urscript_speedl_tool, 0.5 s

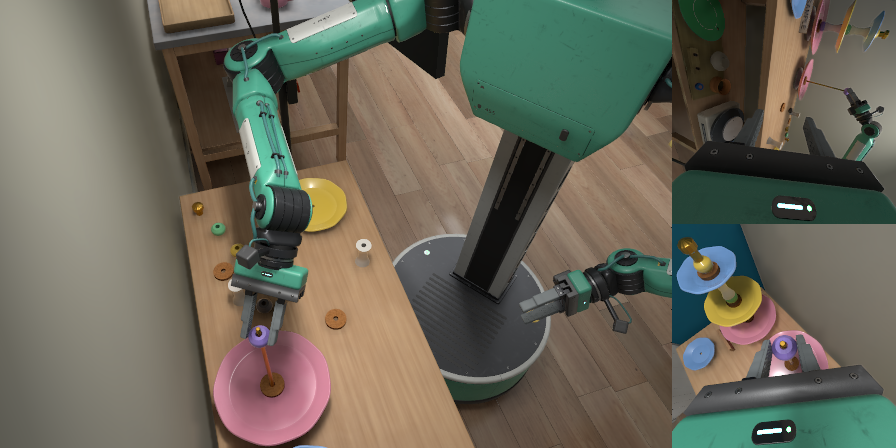R -121 768 365, -20 70 -68, -96 -2 26, 36. L 396 927 489, -90 37 -24, -35 -93 -11, 60. Base. Camera 1051, 0 79 61, 100 -1 0

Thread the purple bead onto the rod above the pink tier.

speedl(in_tool([-0.125, -0.004, 0.123, 0.00, 0.00, 0.00]), a=5) # right
rq_move(195) # right
speedl(in_tool([0.000, 0.000, 0.000, 0.00, 0.00, 0.00]), a=5) # left
rq_move(116) # left
set_base([0.000, 0.000, 0.000])
